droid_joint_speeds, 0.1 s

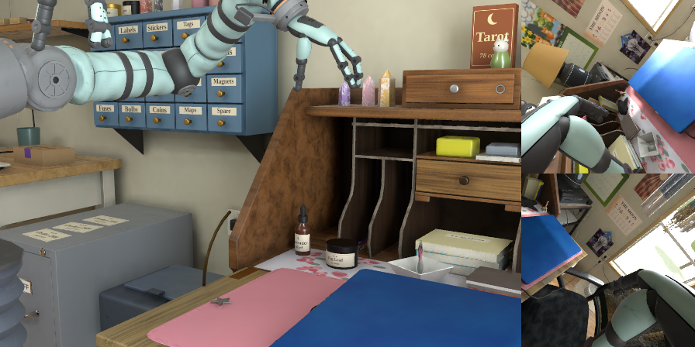R joints 144 39 -88 108 -112 96 -111, 401 55 1152, 0 0 -100, 100 0 0, 81, tips 13 -10 103, 18 89 104, 3 90 105. L joints 4 90 36 106 107 -102 47, 440 515 1108, 4 18 -98, -100 -8 -5, 81, tips 13 10 103, 18 -89 104, 3 -90 105. Torso joints 212. Camera 882 -305 1106, -56 81 -15, 82 57 -1

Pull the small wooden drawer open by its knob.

[0.03, 0.01, 0.01, 0.00, 0.02, 0.02, -0.02, 0.00, 0.000, 0.000, 0.000, 0.000, 0.000, 0.000, 0.000, 0.000, 0.000, 0.82, -0.23, -1.21, -0.39, -1.29, 0.36, -0.74, 0.00, 0.000, 0.000, 0.000, 0.000, 0.000, 0.000, 0.000, 0.000, 0.000, -0.009]
